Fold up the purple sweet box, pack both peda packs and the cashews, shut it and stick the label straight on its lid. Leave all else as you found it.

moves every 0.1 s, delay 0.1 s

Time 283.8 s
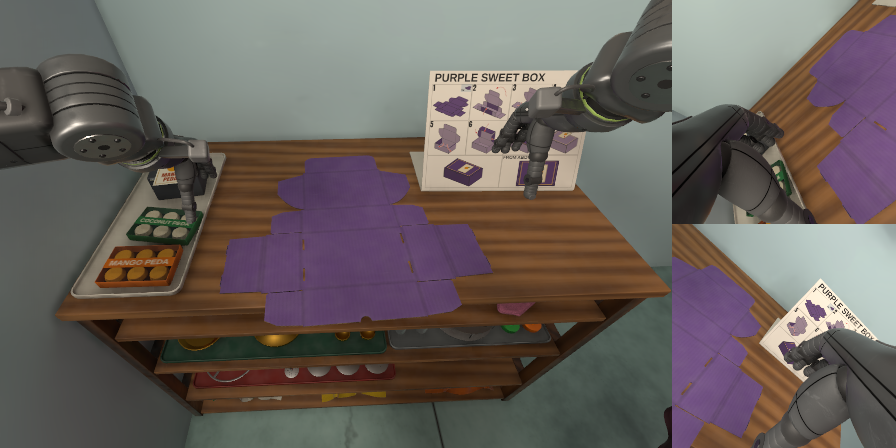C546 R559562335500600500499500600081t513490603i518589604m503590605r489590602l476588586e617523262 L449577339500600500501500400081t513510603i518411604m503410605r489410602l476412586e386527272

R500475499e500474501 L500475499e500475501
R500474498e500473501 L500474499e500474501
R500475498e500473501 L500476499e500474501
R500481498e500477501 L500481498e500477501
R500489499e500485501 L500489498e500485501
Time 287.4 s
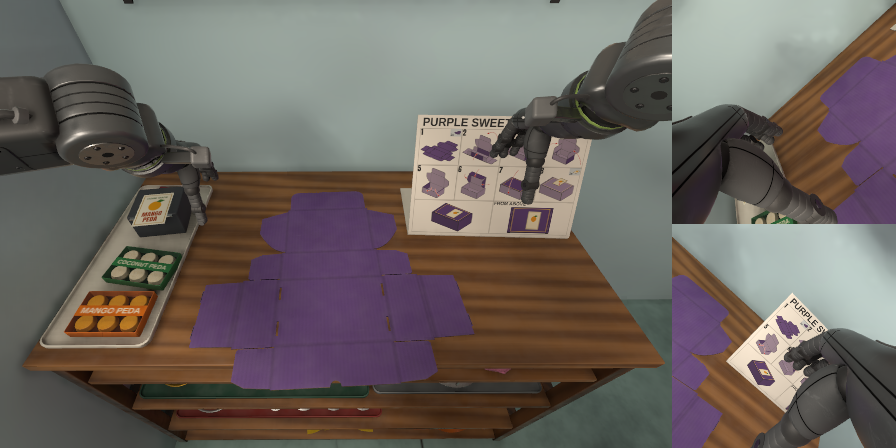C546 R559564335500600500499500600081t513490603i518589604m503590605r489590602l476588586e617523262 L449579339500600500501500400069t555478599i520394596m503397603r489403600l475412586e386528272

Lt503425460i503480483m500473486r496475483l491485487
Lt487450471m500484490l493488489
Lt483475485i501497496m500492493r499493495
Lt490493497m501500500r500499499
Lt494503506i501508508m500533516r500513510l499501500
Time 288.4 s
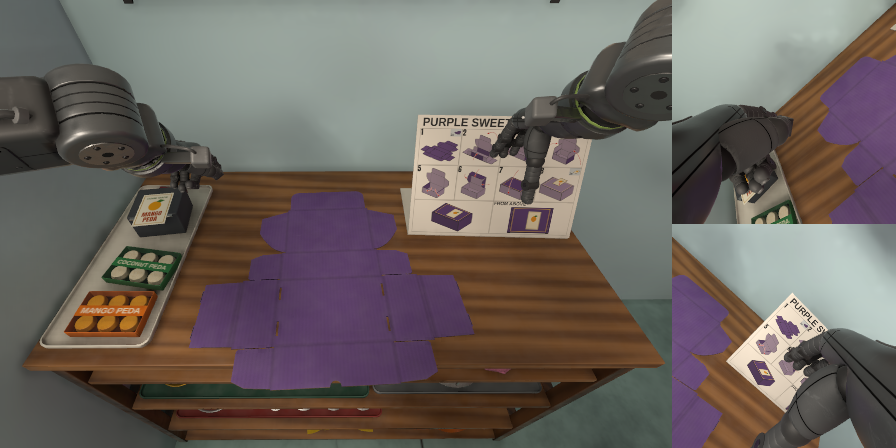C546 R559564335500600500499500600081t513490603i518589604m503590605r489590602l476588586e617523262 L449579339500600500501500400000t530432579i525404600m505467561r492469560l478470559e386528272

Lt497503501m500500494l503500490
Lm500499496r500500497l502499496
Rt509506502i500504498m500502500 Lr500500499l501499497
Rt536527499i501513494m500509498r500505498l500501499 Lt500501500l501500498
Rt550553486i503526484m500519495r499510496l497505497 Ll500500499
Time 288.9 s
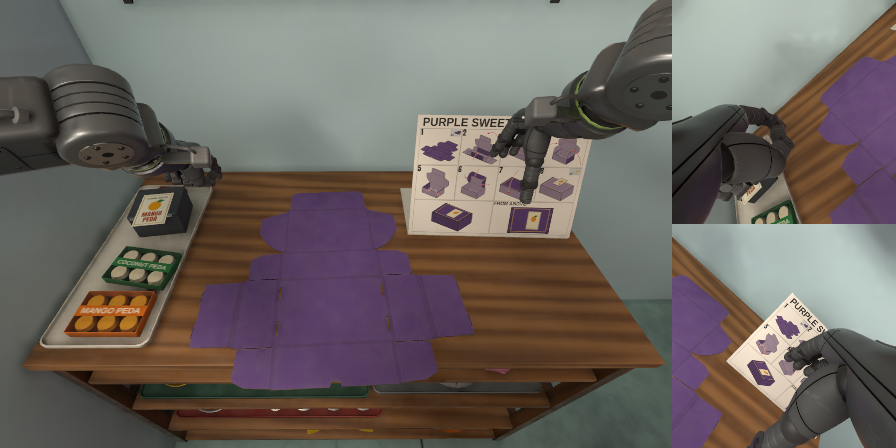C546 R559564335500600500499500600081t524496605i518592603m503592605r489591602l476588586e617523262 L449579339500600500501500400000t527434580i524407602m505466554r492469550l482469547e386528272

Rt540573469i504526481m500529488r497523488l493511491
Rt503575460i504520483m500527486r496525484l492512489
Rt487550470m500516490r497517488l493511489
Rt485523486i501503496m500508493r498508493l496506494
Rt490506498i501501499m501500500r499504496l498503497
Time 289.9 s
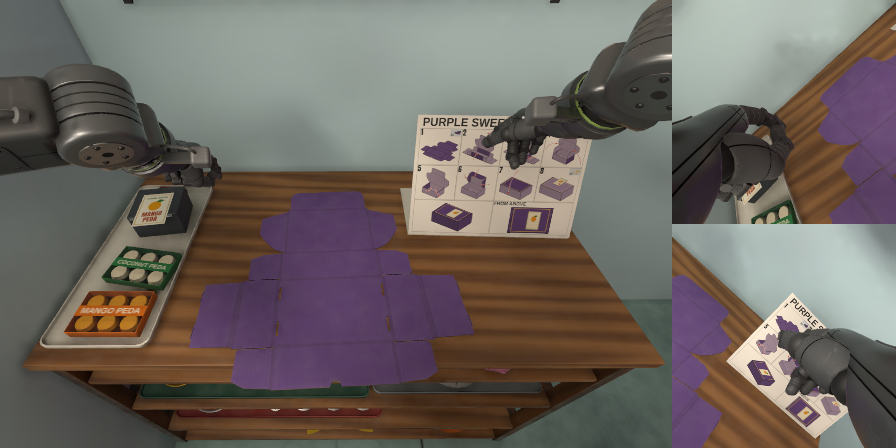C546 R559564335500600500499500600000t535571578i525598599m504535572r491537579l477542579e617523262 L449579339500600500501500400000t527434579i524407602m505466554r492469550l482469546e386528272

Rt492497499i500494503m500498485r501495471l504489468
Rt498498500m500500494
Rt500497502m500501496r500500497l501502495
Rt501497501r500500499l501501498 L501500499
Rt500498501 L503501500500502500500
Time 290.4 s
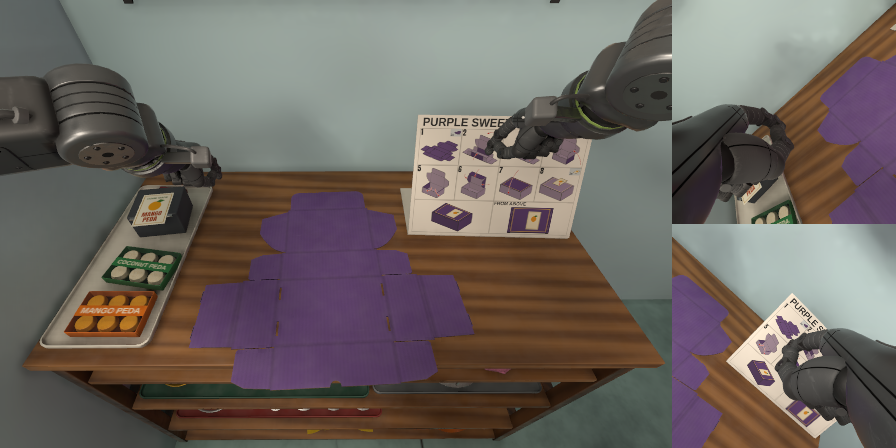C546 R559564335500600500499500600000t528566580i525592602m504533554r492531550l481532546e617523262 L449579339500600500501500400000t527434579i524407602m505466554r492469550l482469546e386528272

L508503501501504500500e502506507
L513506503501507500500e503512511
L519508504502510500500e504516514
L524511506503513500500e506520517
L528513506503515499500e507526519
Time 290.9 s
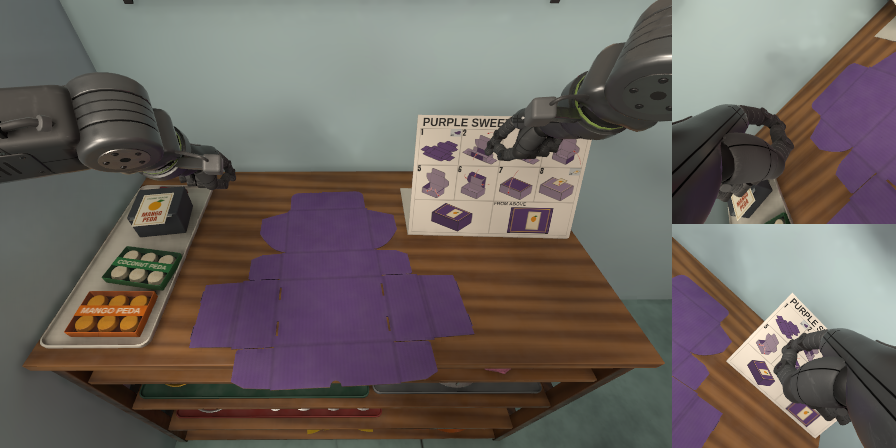C546 R559564335500600500499500600000t528566580i525592602m504533554r492531550l482532546e617523262 L455582341500600501490501401000t527434579i524407602m505466554r492469550l482469546e388533277

L532515507504517498500e507533520
L535517507505517497500e509540521
L536518506506518495500e510547519
Re499499501 L537519506506517494500e510552516
L534519507507516492500e510557511
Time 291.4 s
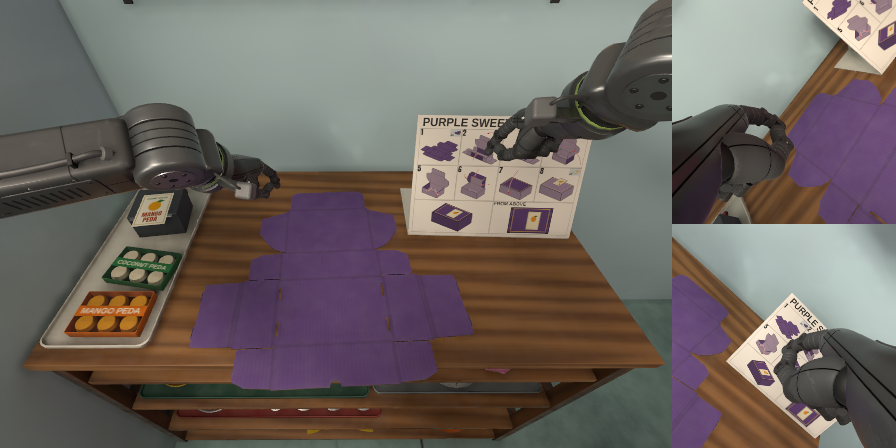C546 R559565335500600500499500600000t528566580i525592602m504533554r492531550l482532546e617523262 L472590344506599508463510408000t527434579i524407602m505466554r492469550l482469546e392550285

L529520507508513491500e510562505
L523521508509510490500e511568498
L514524509509507490500e511570490
L504527511508503490500e511570482
L493531511507499492500e511568475
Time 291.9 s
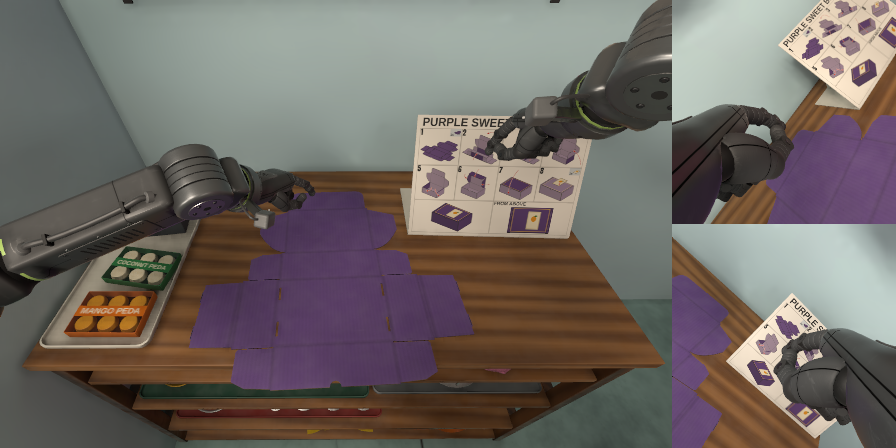C546 R559564335500600500499500600000t528566580i525592602m504533554r492531550l482532546e617523262 L480598349520597517454524415000t527434579i524407602m505466554r492469550l482469546e396577284

L482535511507496493500e511565467
L471540509506492496500e510561461
L462545506505490498500e510555455
L454549502503488501500e510549452
L450551496501487503500e510542451
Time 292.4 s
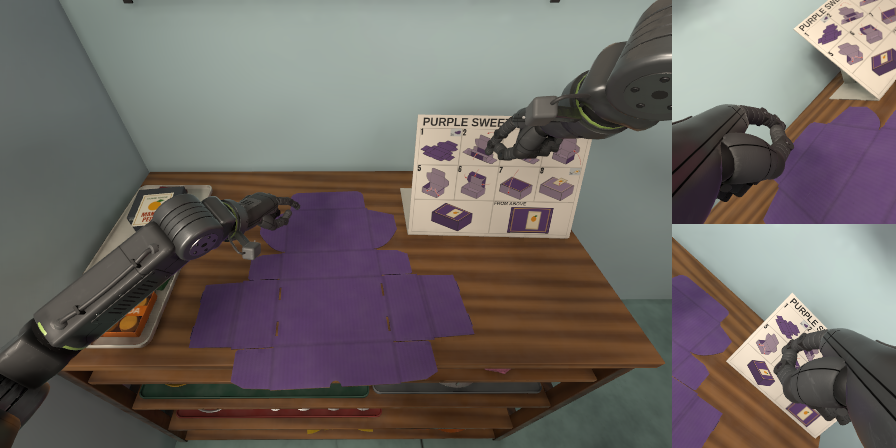C546 R559564335500600500499500600000t528566580i525592602m504533554r492531550l482532546e617523262 L469615353524594526464533413000t527434579i524407602m505466554r492469550l482469546e400602268

L447551491500487505500e509535452
L447549487499487507500e508528454
L450545484498488507500e507521458
L455539483497490507500e507516464
L462532483497492507500e506511470
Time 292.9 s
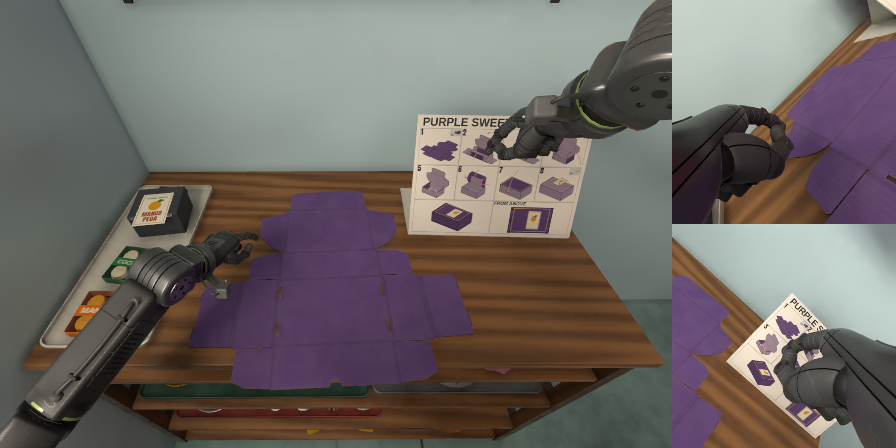C546 R559564335500600500499500600000t528566580i525592602m504533554r492531550l482532546e617523262 L447636348512595527478529407000t527434579i524407602m505466554r492469550l482469546e403614248

L471524486498494506500e505508478
L481516490498496504500e503505486
L490508494
L496503497
hold
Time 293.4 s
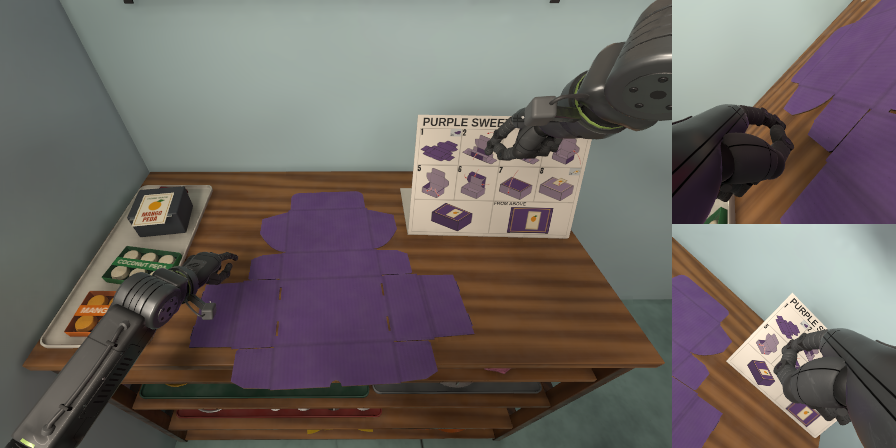C546 R559564335500600500499500600000t528566580i525592602m504533554r492531550l482532546e617523262 L438643344505597525482526405000t527434579i524407602m505466554r492469550l482469546e404616242

hold
hold
hold
hold
L500499499
L500498498
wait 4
R499500499
R497501500500499499500
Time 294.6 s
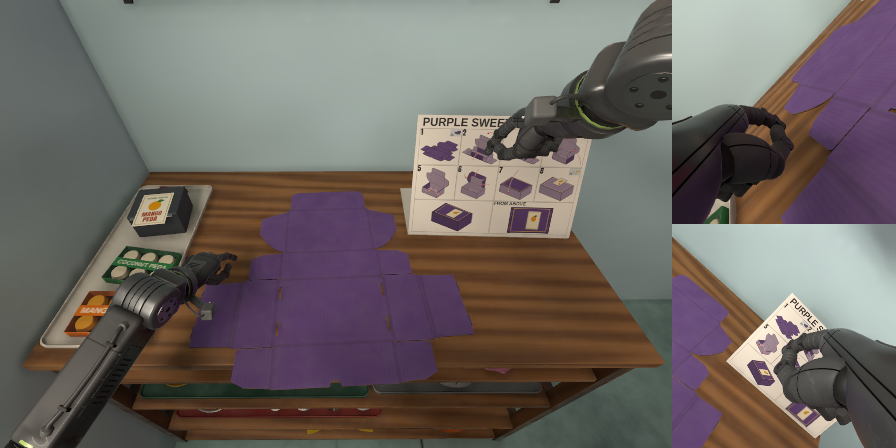C546 R558564335500600500499500600000t528566580i525592602m504533554r492531550l482532546e617523262 L438643344505597525482526405000t527434579i524407602m505466554r492469550l482469546e404616242

R494502503501496499500e498503507
R491504506502494498500e497505511
R487506508502492498500e496508515
R482509510503490497500e494510520
R477511512503487497500e493514523
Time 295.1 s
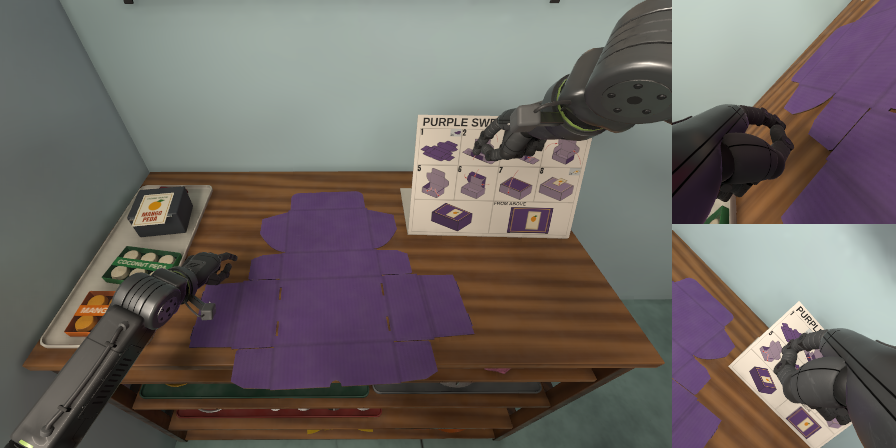C546 R553567339504600502488498599000t528566580i525592602m504533554r492531550l482532546e615525267 L438643344505597525482526405000t527434579i524407602m505466554r492469550l482469546e404616242

R473514514504485497500e492518526
R469517515504483498500e491524528
R465519515505482499500e490530530
R463521515506482501500e488535530
R462523514506482502500e489543528
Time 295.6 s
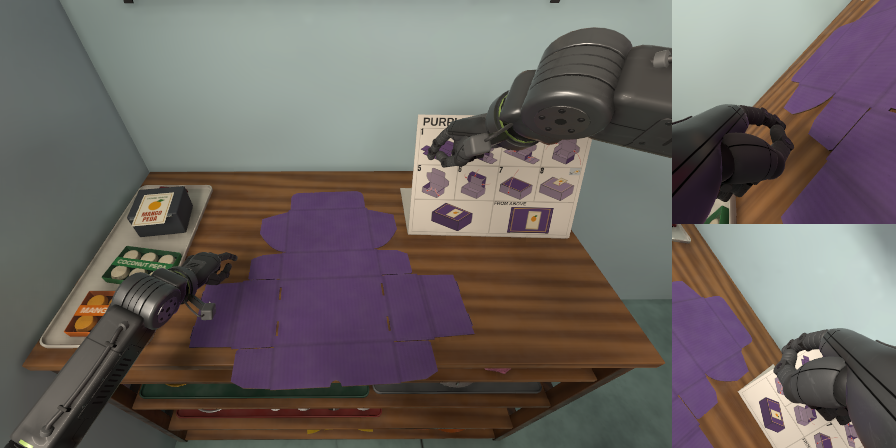C546 R541574345505599509465494594000t528566580i525592602m504533554r492531550l482532546e611535279 L438643344505597525482526405000t527434579i524407602m505466554r492469550l482469546e404616242

R461525513506482504500e489550525 L500500499
R463527513507483506500e488555522
R466528512507486508500e488560515
R472530512507489509500e487565509
R479531512507492510500e486569502
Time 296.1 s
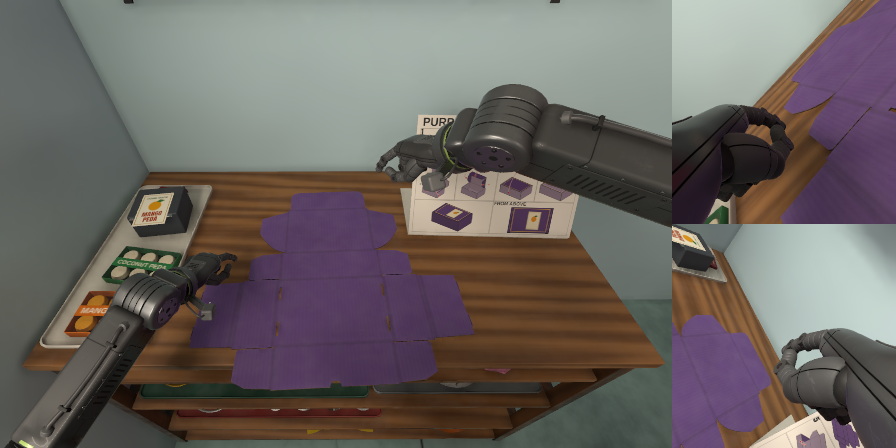C546 R524587352492598518445481581000t528566580i525592602m504533554r492531550l482532546e606559288 L438643344505597525482525405000t527434579i524407602m505466554r492469550l482469546e404616242

R487534512507495510500e486571494
R497537512506499510500e487571485
R507541511505502509500e487569477
R517546510504506507500e488565470
R526550507503508505500e488560465
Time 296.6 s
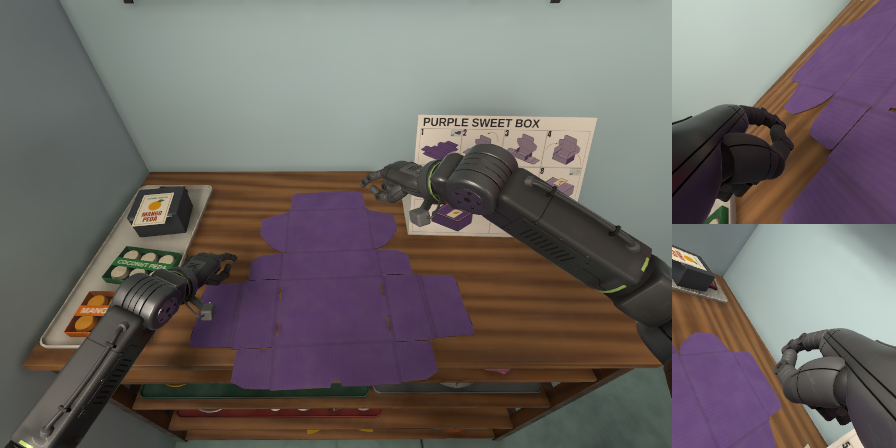C546 R524604358480595525448468579000t528566580i525592602m504533554r492531550l482532546e600588282 L438643344505597525482526405000t527434579i524407602m505466554r492469550l482469546e404616242

R534553503502511503500e489554460
R540555499500512501500e490548457
R543555494499512499500e490541456
R544554490498512497500e491534457
R543550487498511496500e491528460
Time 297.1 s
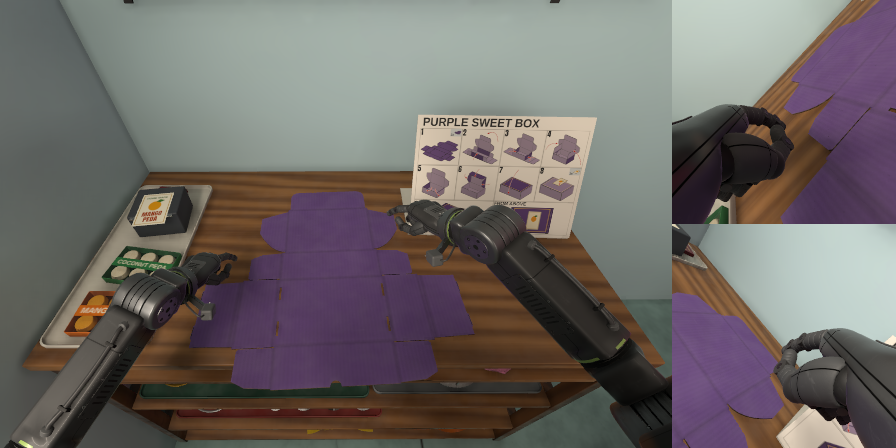C546 R539625357482595527461468586000t528566580i525592602m504533554r492531550l482532546e596608264 L438643344505597525482526405000t527434579i524407602m505466554r492469550l482469546e404616242

R540545485497511495500e492522464
R536539484497509495500e494517469
R529531485497507496500e495512475
R521522488498505497500e496508482
R513513492e497505490
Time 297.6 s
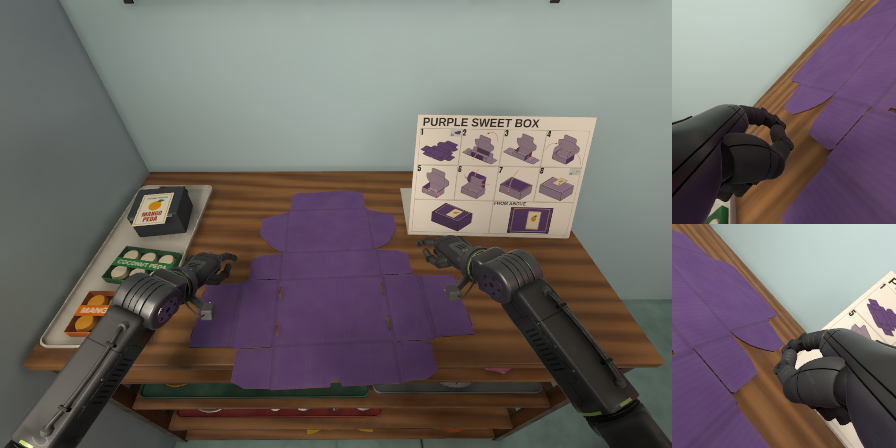C546 R554641352491596525470473592000t528566580i525592602m504533554r492531550l482532546e594615251 L438643344505597525482526405000t527434579i524407602m505466554r492469550l482469546e404616242

R507506496499502498500e498502496
R502502498
hold
hold
hold
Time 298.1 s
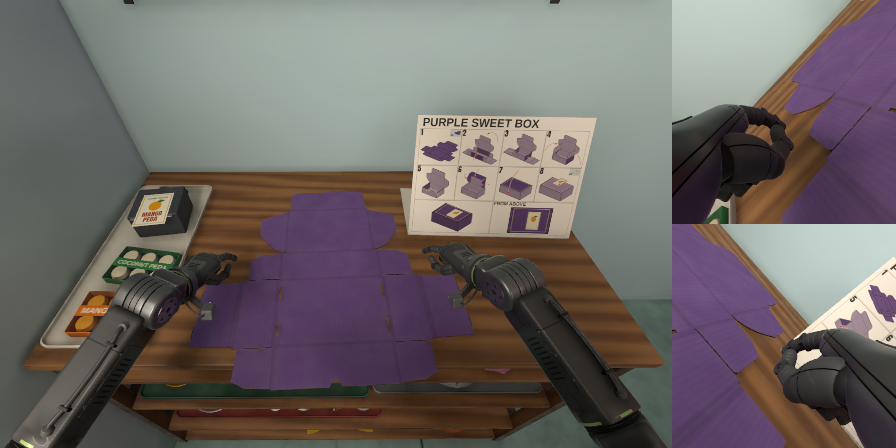C546 R556643351493597524472475592000t528566580i525592602m504533554r492531550l482532546e594616249 L438643344505597525482526405000t527434579i524407602m505466554r492469550l482469546e404616242

hold
hold
R500498499
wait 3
R500513498 L500513499
R500527497 L499527498
R499538497 L500538497
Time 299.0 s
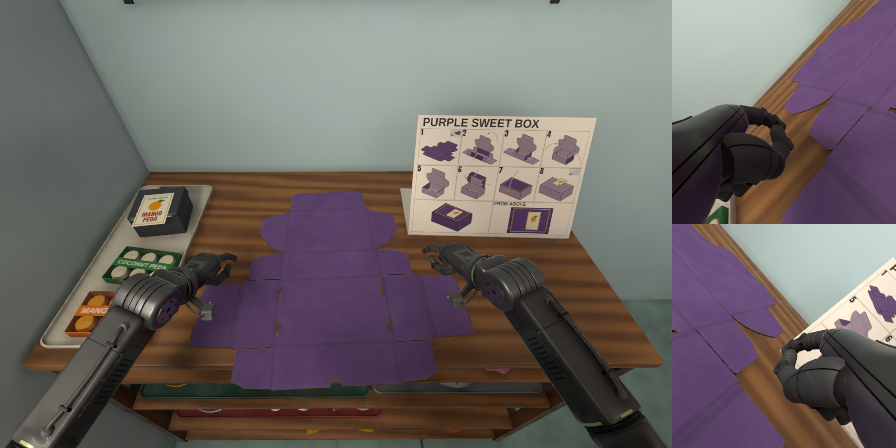C546 R556645351493597524472474592000t528566580i525592602m504533554r492531550l482532546e593616249 L438645344505597525482525405000t527434579i524407602m505466554r492469550l482469546e405617241

R499538497 L500538497
R499530498 L500530497
R500521498 L500521498
R500515499 L501515499
R499512498 L501512499
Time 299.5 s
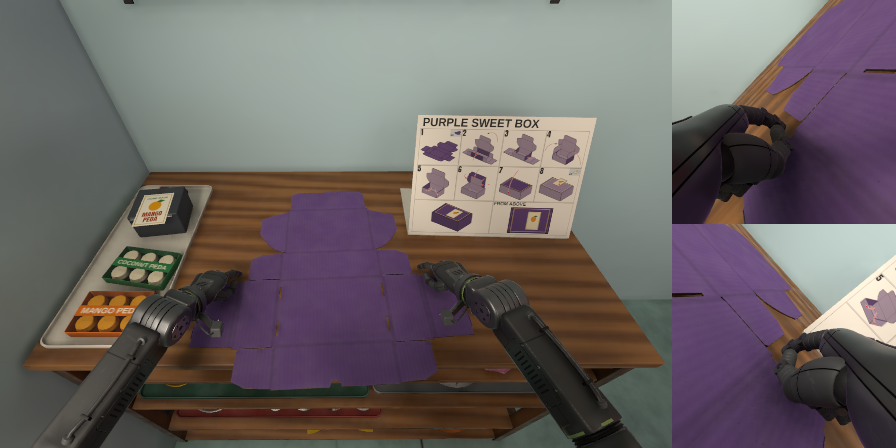C546 R556659350493597524472474592000t528566580i525592602m504533554r492531550l482532546e590618247 L438659343505597525482526405000t527434579i524407602m505466554r492469550l482469546e408619239

R499508499i500501499 L501507499
L500505499500500501500i500502501
Ri500497501 Li500503501
hold
R500503500
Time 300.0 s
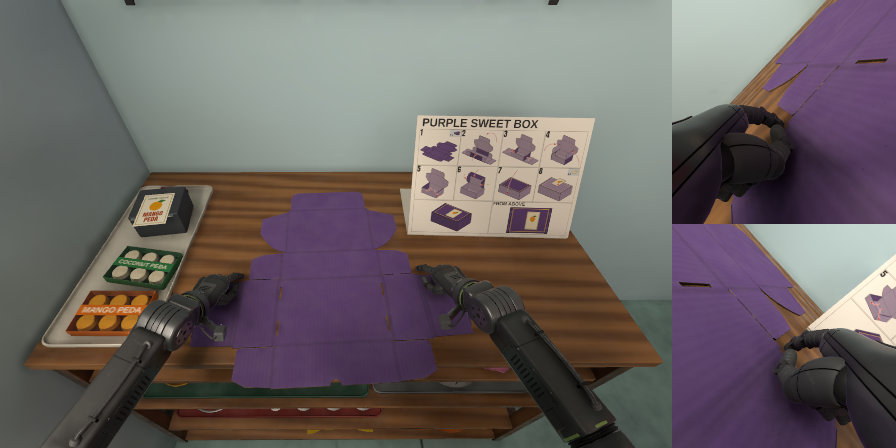C546 R555661351492596526472473592000t528566580i524596600m504533554r492531550l482532546e589619248 L438661344505596527482527405000t527434579i524404600m505466554r492469550l482469546e409619240

R500502499 L500502499i501503502
R501500494i500495502 L500500495
R501498488i500494502 L500498490i501504502
R502497479i500493503 L500498484i500507503
R502498472499501500500 L501498478499501500500i500507503
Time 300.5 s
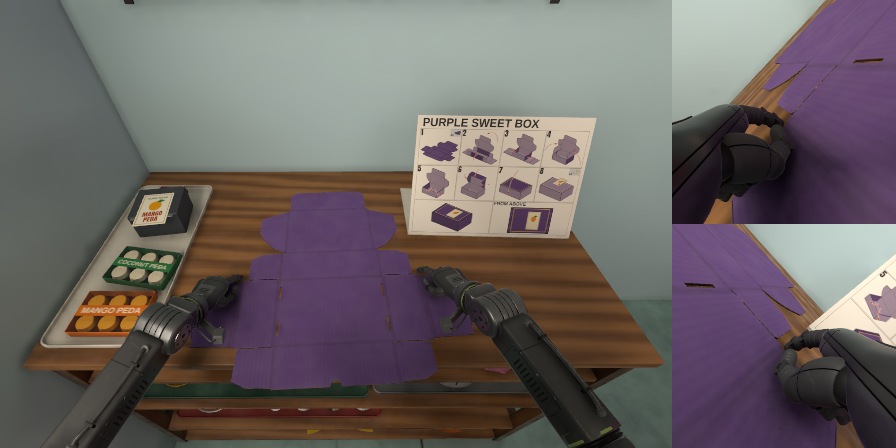C546 R556660346492596525472474592000t528566580i524595600m504533554r492531550l482532546e591619244 L438660341505596526482527405000t527434579i525404601m505466554r492469550l482469546e408619236

R502499467i500494503 L500499474499502500500i500507503
R501500466500502500500i500493503 L500500472i499508503
R501500467i500493502 L501500473499502500500
R500501468499502499500 L501500473
R501501468 L501501474499502501500
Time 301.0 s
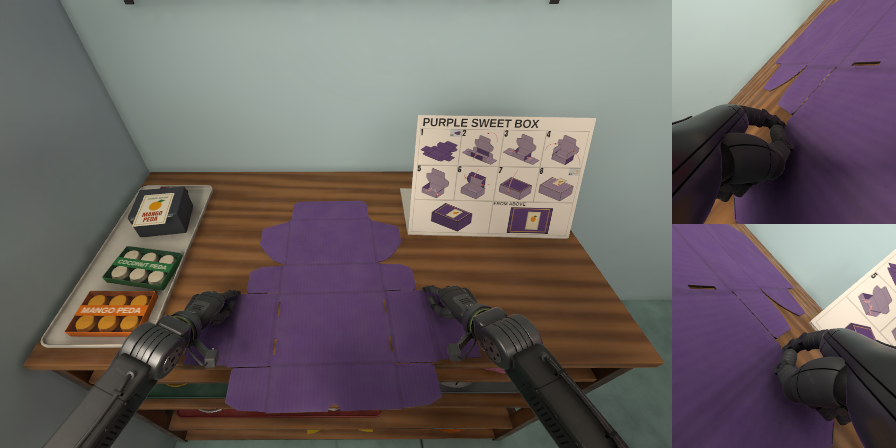C546 R556660333493596526474473593000t528566580i525592602m504533554r492531550l482532546e592619231 L439660330506596526480526406000t527434579i524408602m505466554r492469550l482469546e405617227

R501501470 L501501475
R501501479499501500500 L500501482i500506501
Ri499494502 L500501490
R500501496 Li500505501
Li500505501
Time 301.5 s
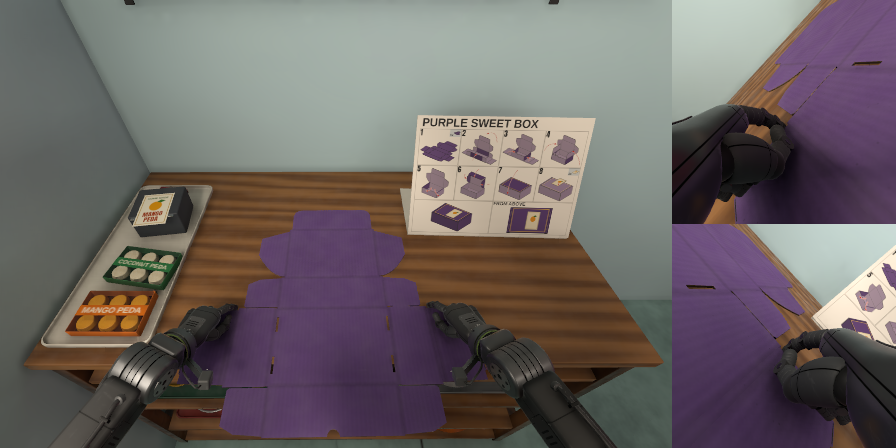C546 R557660326493596526476474593000t528566580i524592602m504533554r492531550l482532546e592618224 L439660324506597526478526406000t527434579i524408602m505466554r492469550l482469546e404616222

hold
Ri501506497 Li500506502
Ri502505496
hold
Ri501505496
Ri499512494
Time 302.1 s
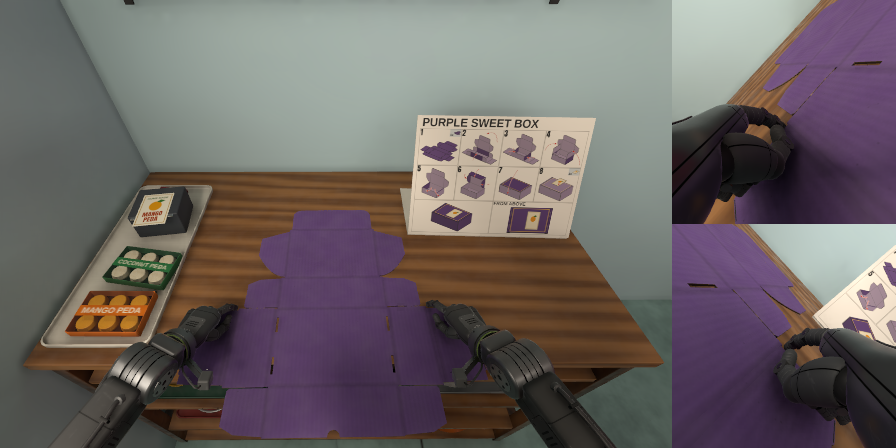C546 R557660326493597525475474593000t528566580i526597598m504533554r492531550l482532546e592618223 L439660324506597526478526406000t527434579i524409602m505466554r492469550l482469546e404616222

Ri497512493
Ri497512492
Ri498511491 Li499505502
Ri499510492
Ri500507494
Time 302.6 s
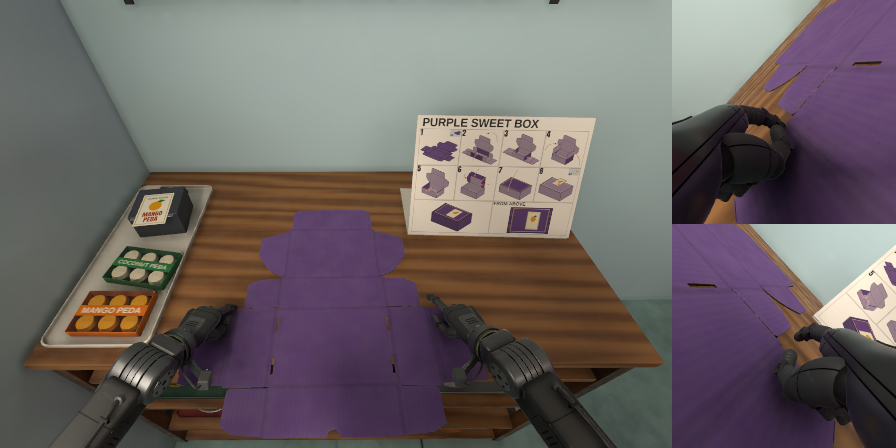C546 R557660326493597525475474593000t528566580i523615587m504533554r492531550l482532546e592618224 L439660324506597526478526406000t527434579i524409602m505466554r492469550l482469546e404616222

Ri500504496 Li500504502
hold
hold
R500493499 L502494497i500503501
R500487500500499500500 L505488492500500500500
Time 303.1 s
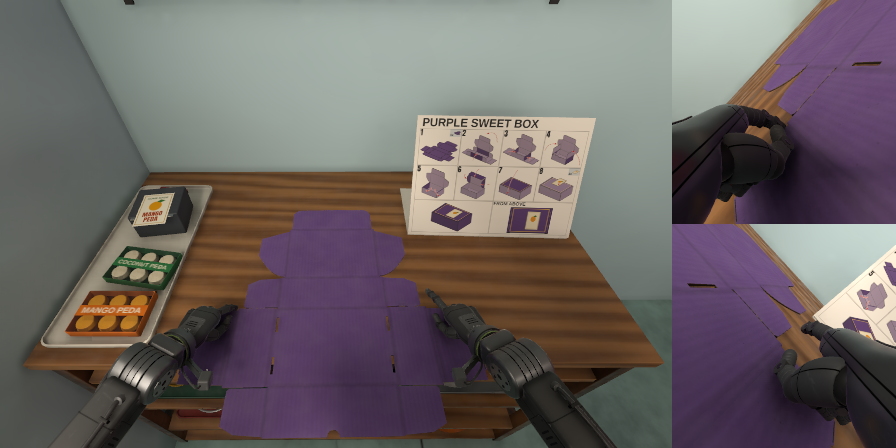C546 R557660326493597525475474593000t528566580i523620582m504533554r492531550l482532546e592618224 L439660324506596526478526406000t527434579i524408603m505466554r492469550l482469546e404616222

R500487505500495499500 L516487479i500503501
R501491510499490499500 L527490466501501500500i500499499
R502495515499486499500 L536494457i500497499
R503497516498484500500 L538496453501501500500
R503498517498483500500 L539497453i500498499
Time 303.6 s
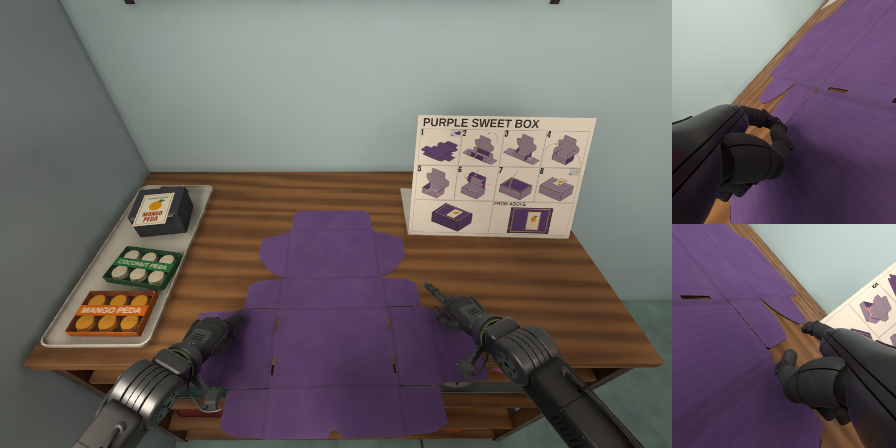C546 R557656329492597523464476590000t528566580i523620582m504533554r492531550l482532546e601612232 L448656312506596526478527406000t527434579i524409603m505466554r492469550l482469546e411617209

R503498517498483499500 L538497453501500499500
R503498518498483499500 L538497453502500499500
R502497518499483499500 L538497453
R503497517499483500500 L538497452
R503497517499484500500 L538497453501501499500
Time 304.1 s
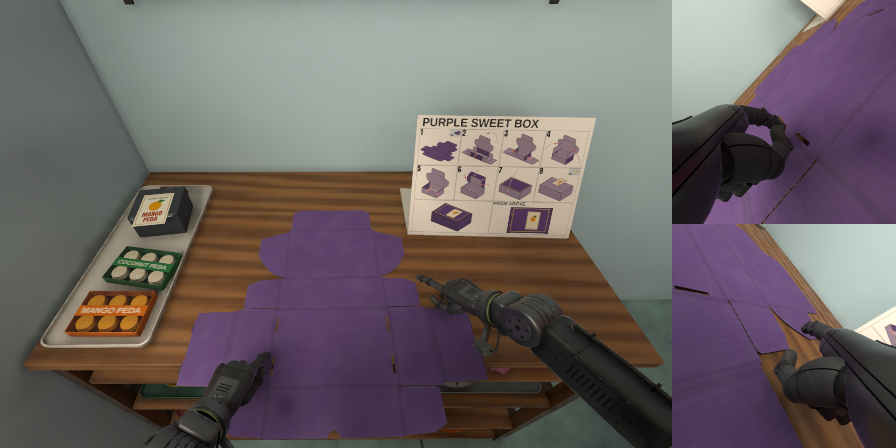C546 R558656337488598518442479579000t528566580i523620582m504533554r492531550l482532546e609603247 L465654292507596528478529407000t527434579i524408602m505466554r492469550l482469546e427613188

R503498517498484499500 L538497453e529474460
R502498518498484500500 L535499456501501499500e519474467
R502503519499484505500 L525510468e507484482
R501507520501485510500 L512521483e498496497
R502511520502486514500 L503526495e492505507
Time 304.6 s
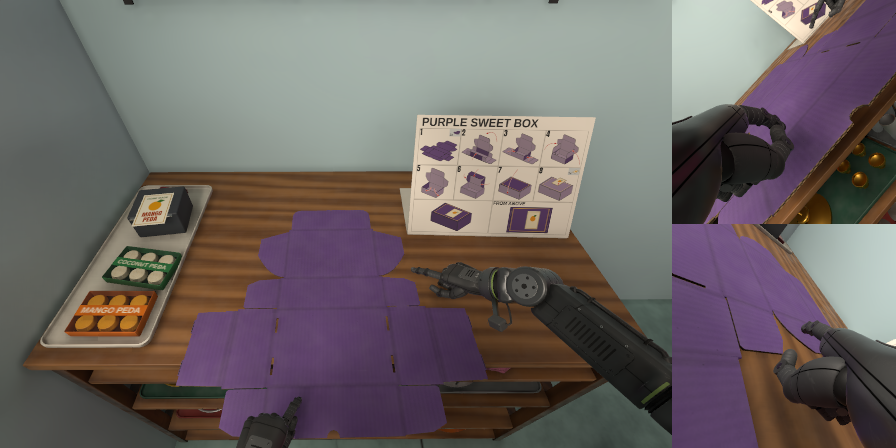C546 R559656345482598512425479563000t528566580i523620582m504533554r492531550l482532546e605602259 L479655275507595530477531408000t527434579i524408602m505466554r492469550l482469546e435604176

R502512521502487516500 L499524500e491508509
R502512521502487517500 L499521500500500500500e495507507
R501511519502488516500 L499519499
R500507512502492511500 L499513499
R499504505501496505500 Li500501501
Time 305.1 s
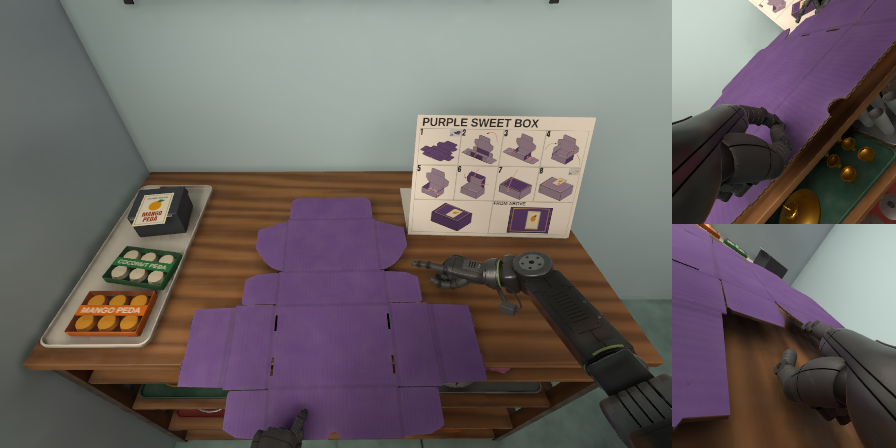C546 R559661354457590508422458547000t528566580i523620582m504533554r492531550l482532546e590606274 L480665274507595530477531408000t527434579i524407601m505466554r492469550l482469546e434606179

hold
Li500502501
hold
R497499501
R486499507 Li500503501
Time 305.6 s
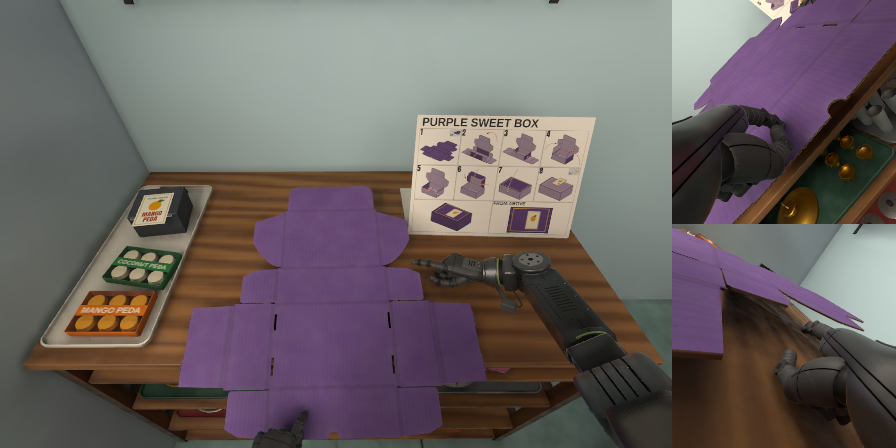C546 R559661354455589508422456545000t528566580i523620582m504533554r492531550l482532546e589606276 L480665274507595530477531408000t527434579i524406602m505466554r492469550l482469546e434607179

R472499512
R463499516
R459499518 Li500503501
R459500519
R461499518 L500499499
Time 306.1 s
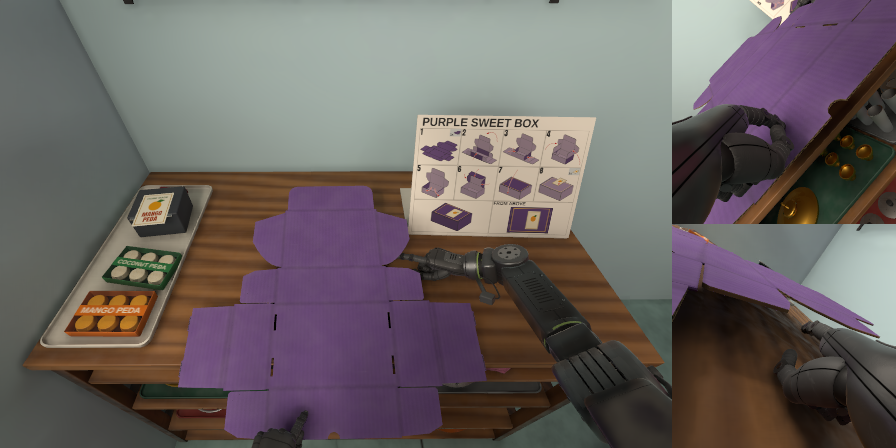C546 R547661360455589508422457545000t528566580i523620582m504533554r492531550l482532546e580606282 L480666274507595530477531408000t527434579i524407602m505466554r492469550l482469546e434607179

R472498512 L500491499
L500482499
R495497501 L500475499
R499497499501499500500i499501499 L501473501i500499500
R500497499 L508477513501500500500i500498499
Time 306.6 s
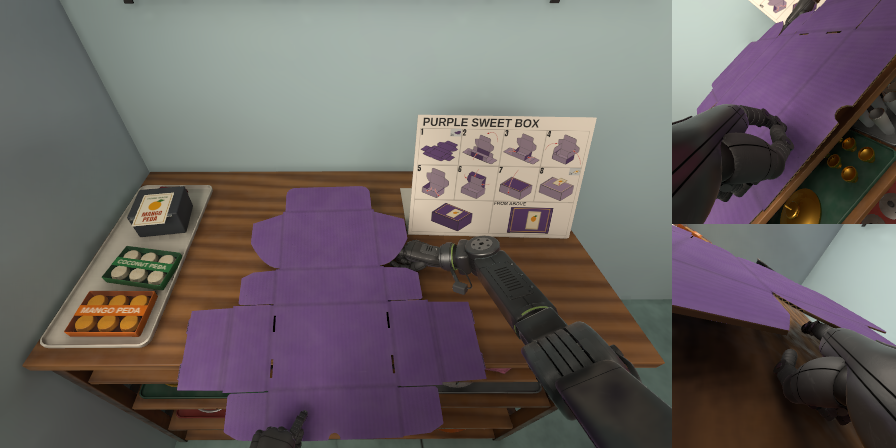C546 R538661365455589508422457545000t528566580i523620582m504533554r492531550l482532546e576605285 L480660274507595529477530408000t527434579i524410603m505466554r492469550l482469546e432605178

L516483527
R500498500i499500500 L526489542502500499500e512537541
R500498500i500499500 L532493550e508544558
R500497499i500499501 L535494554502500499500e504544572
R500497499i501499501 L534496554e502538578
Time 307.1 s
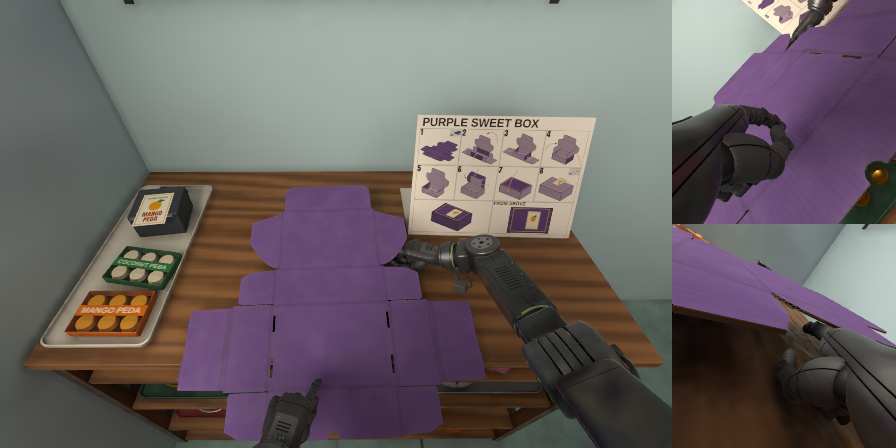C546 R538660365455589508422456544000t528566580i522620581m504533554r492531550l482532546e576605285 L489654289508595531477532408000t527434579i524408602m505466554r492469550l482469546e436620196

R500497498i502500501 L528500546502500499500e499527572
R499497499 L522506536e497517559
R499497498i502500500 L512514521e496509537
R499496499i501502497 L505520509e498503518
Ri500504495 L501517502e499501505
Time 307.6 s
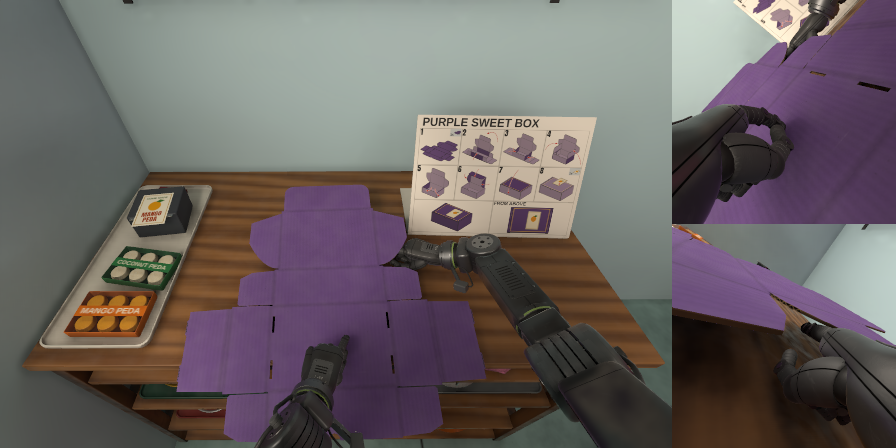C546 R538660364455589508422456544000t528566580i524620583m504533554r492531550l482532546e577605284 L499656305508594533478534409000t527434579i524408602m505466554r492469550l482469546e435628217

Ri498504495 L500509499e500500502
Ri496504495 Li500501501
Ri496504495
Ri497503495
R500499499i500503495 Li501505502
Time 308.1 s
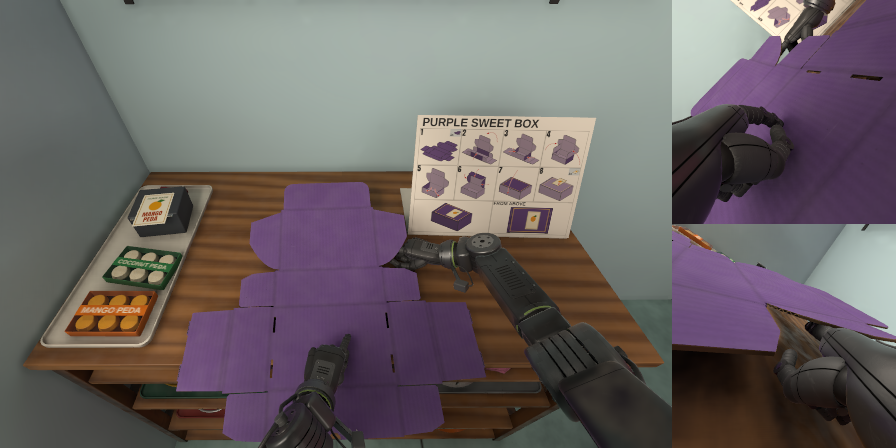C546 R538659365455589508422456544001t528566580i520624577m504533554r492531550l482532546e577605285 L500659306509594534478535409000t527434579i524404600m505466554r492469550l482469546e435628218

Ri504503495 L499503500
Ri508503495 L499505500i501506503
Ri510502495 L499506499i500507503
Ri509501497 L500506499i500508503
Ri504499500 L500506499i500507503
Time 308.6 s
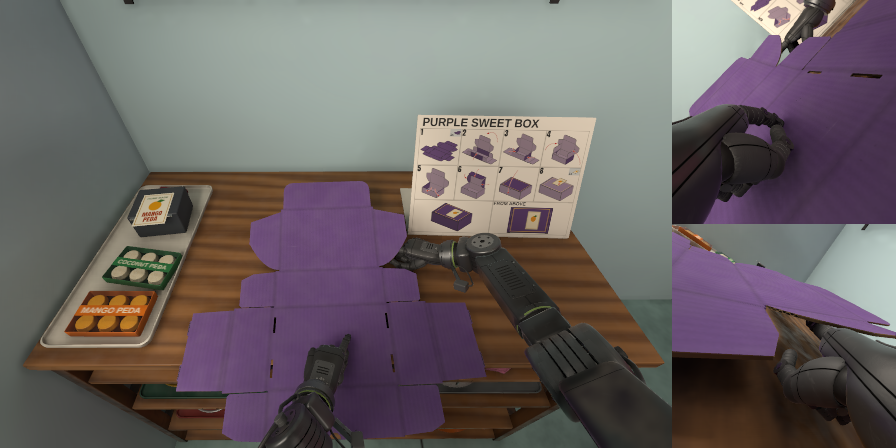C546 R538659365455589508422456544002t528566580i527626574m504533554r492531550l482532546e577605285 L500659306509593535478536409000t527434579i525404601m505466554r492469550l482469546e435627218

R500499499500500500500i497499501 L500506500i500508503
Ri491498503 L499507499i500509503
Ri490500501 Li500510504
Ri490503496 L499507499i500511504
Ri492503494 Li500512504
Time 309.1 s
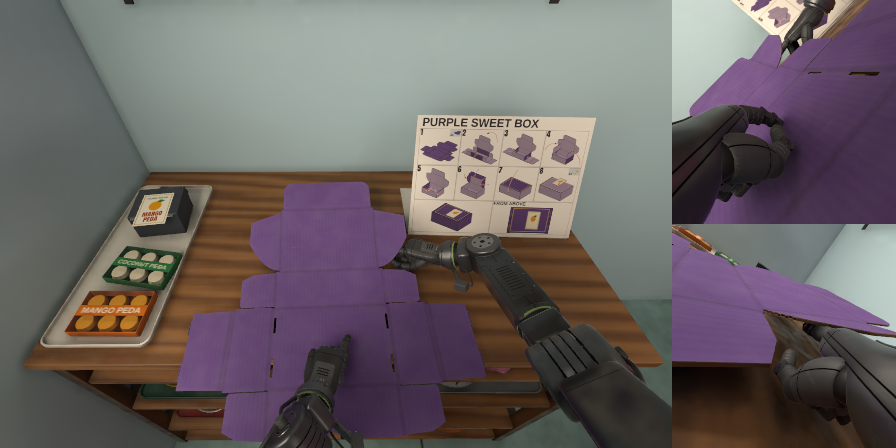C546 R538659365455589508422457544000t528566580i519623579m504533554r492531550l482532546e577605285 L500660306510593535478536409000t527434579i524403600m505466554r492469550l482469546e435627217

Ri497503495 L500506500
Ri505503495 Li500513505
Ri510503495 Li500514505
Ri510503495
Ri511503495 Li500515505
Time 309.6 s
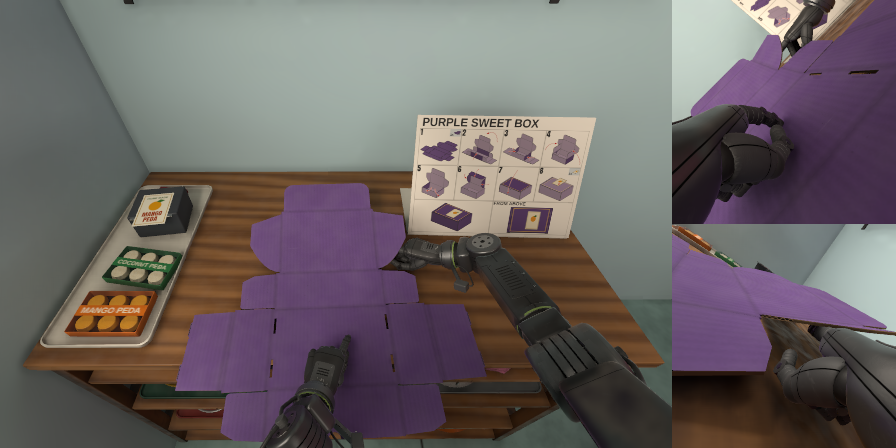C546 R538659365455589508422456544001t528566580i520624577m504533554r492531550l482532546e577605285 L500660306509593535478536409000t527434579i524404600m505466554r492469550l482469546e435627217

Ri511502495 L499507499i500516505
Ri510502495 Li500517505
Ri505500498 L499508499
Ri497497505 Li499518505
Ri489493509 L499508498i499518505
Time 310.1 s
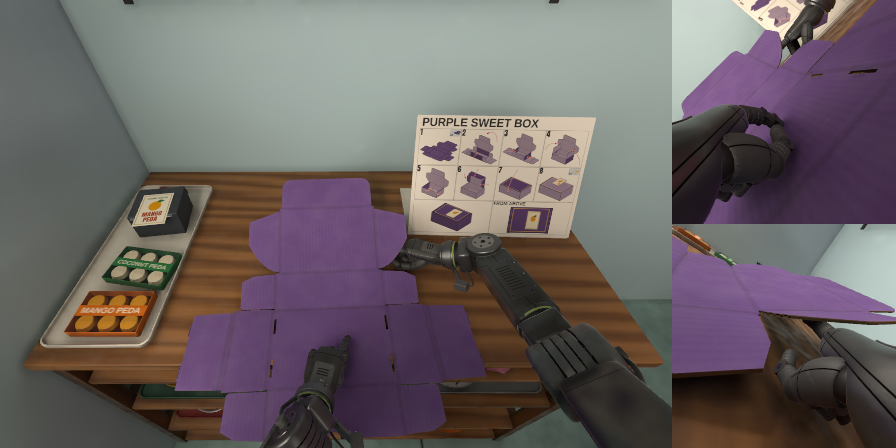C546 R538659364455589507422456545001t528566580i530625575m504533554r492531550l482532546e577605285 L500661306510593535478537410000t527434579i524405601m505466554r492469550l482469546e435627217

Ri489492510 Li499519505
Ri489491509 Lt500501501
Ri492494506 Lt500502502i499520505
Ri497500501 L499508499
Ri505507493 Lt500502503i499521505
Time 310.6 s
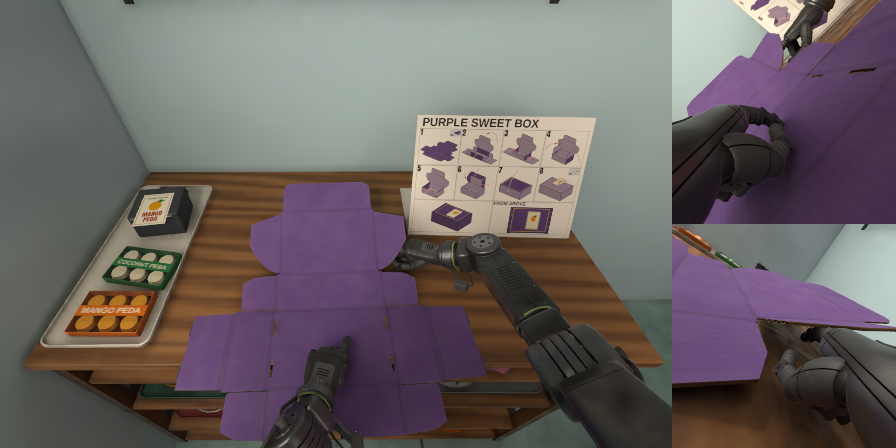C546 R538659364455589508422456544000t528566580i514613589m504533554r492531550l482532546e577605285 L500661306510593535478537410000t527433578i524405601m505466554r492469550l482469546e435627217

Ri510507493 L499508498
R499498500502500500500i510504496 Lt500503503i499522505
R498495499509499500500i510503496 Lt500503503
R497492499516498500500i510503495 Li499522505
R496490498521498500500i507503495 Li499522505
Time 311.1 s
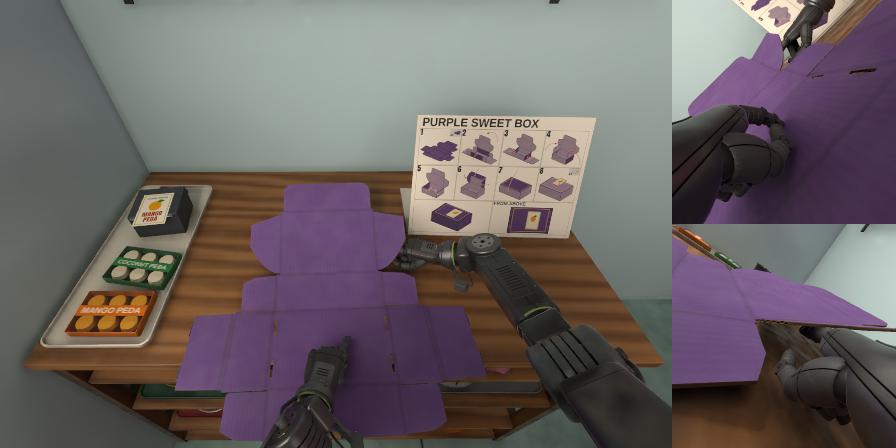C546 R537658365455588514421453540000t528566580i526620583m504533554r492531550l482532546e578606282 L500661306510593536478537410000t527434578i524406601m505466554r492469550l482469546e435627217

R495490497523497500500i502503495 Lt500503504i499523505
R496488493524496499500i496504495
R497486490524495499500i491504495e512511477 Lt500504504
R500482484523494498500i490504494e516510474 Li499524505
R501478479522493497500i491504494
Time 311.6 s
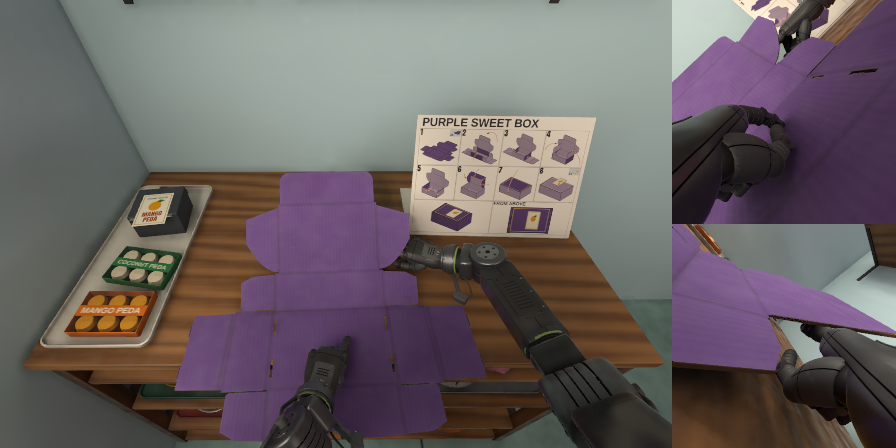C546 R536653364454580538419444521000t528566580i520621581m504533554r492531550l482532546e582612273 L500661306510593535479537410000t527434579i524406601m505466554r492469550l482469546e435627217

R502473469520491495500i497504495
R504471461516489493500i506504495
R505474454506490490500i510503496 Lt500504504i498524505
R505480451496494489500i510502497
R503488451487499492500i510501497 Li498525505
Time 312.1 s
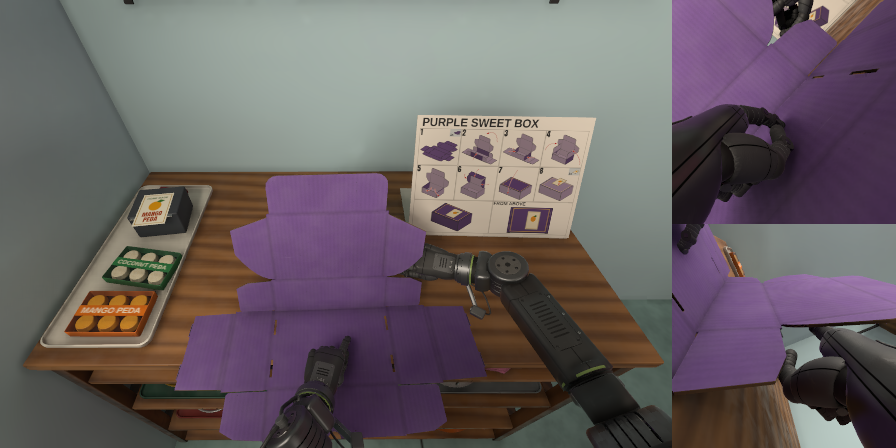C546 R539642347458577548412453499001t528566580i521625576m504533554r492531550l482532546e596611258 L500661306510593536479537410000t527434579i524407601m505466554r492469550l482469546e435628218

R502496451482502496500i510502496e533482474
R500503452480504500500i509502495e527484475
R500509453480505503500i504503495
R499516453482505507500i497502497
R498522454484505509500i490502498
